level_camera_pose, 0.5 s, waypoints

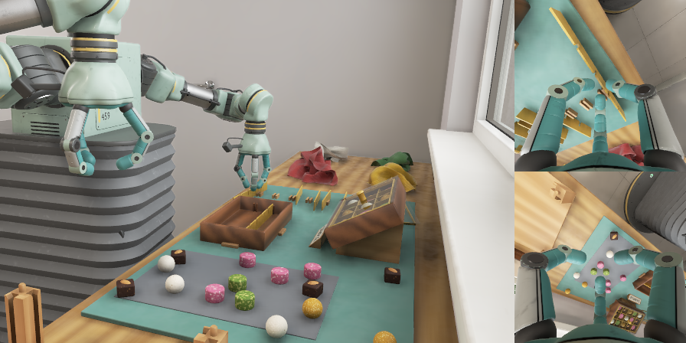R -216 154 646, 1 100 1, 23 -1 97, 44, tips 0 -30 132, 26 15 132, -26 15 132. L 1 336 1305, 0 100 0, -90 0 43, 21, tips 0 18 146, 16 -9 147, -16 -9 147. Base. Camera 384, 1 22 97, 100 -4 0
R446538412501600501523499597044t500500500i500500500m500500500 L500584576500600500410500543021t500500500i500500500m500500500 B500500500

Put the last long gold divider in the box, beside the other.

L500587576500600500410500543021m501500500
